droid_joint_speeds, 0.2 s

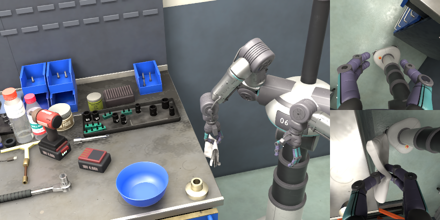R joints 154 -16 -28 135 -136 43 -13, 219 -233 58, -8 8 -99, -71 70 11, 0, tips 0 -4 93, 8 4 95, -8 5 96. L joints 101 26 106 125 96 96 -11, 259 30 132, 23 -13 -97, -35 -94 5, 45, tips 0 29 96, 8 -27 97, -8 -28 97. Torso joints 316. Camera 1176 256 985, -66 -48 -58, -55 83 -7

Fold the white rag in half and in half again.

[-0.58, 0.38, -0.25, -0.69, -0.17, 0.25, 0.01, 1.00, 0.000, 0.000, 0.000, 0.000, 0.000, 0.000, 0.000, 0.000, 0.000, 0.00, 0.00, 0.00, 0.01, 0.00, 0.00, 0.01, 0.45, 0.000, 0.000, 0.000, 0.000, 0.000, 0.000, 0.000, 0.000, 0.000, 0.001]
